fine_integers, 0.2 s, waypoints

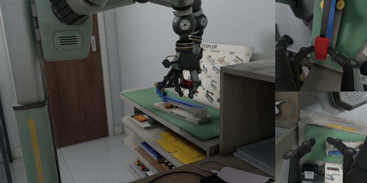R 423 -265 945, 0 0 -100, -42 91 0, 25, tips 0 -22 145, 23 103 129, 0 21 147, -23 102 129. L 504 -103 953, -24 -7 -97, 93 26 -26, 26, tips 0 23 144, 23 -78 145, 0 -21 146, -23 -79 145. Base. Camera 30 -1125 1203, 24 94 -25, 96 -26 -6
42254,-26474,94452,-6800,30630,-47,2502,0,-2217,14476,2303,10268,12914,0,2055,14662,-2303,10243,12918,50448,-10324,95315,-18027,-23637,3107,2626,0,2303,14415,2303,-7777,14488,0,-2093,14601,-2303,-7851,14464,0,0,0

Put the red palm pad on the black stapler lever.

42239,-26475,94460,-6799,30635,-66,2491,0,-2206,14467,2303,10206,12906,0,2027,14654,-2303,10227,12909,50288,-10336,95214,-18276,-23960,2442,1159,0,888,13929,2303,-7841,14470,0,-20,13835,-2303,-7817,14479,2,4,2
